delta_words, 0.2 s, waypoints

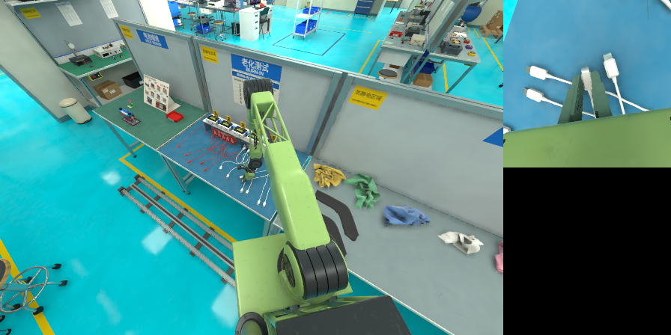R -65 1081 715, -39 92 -9, -23 0 97, 15. Base. Head -10 52. Camera 1088, 0 79 62, 100 0 0

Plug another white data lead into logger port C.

R left 1 up 14 away 1 cw 1 tipleft 3 close 15 B500500500
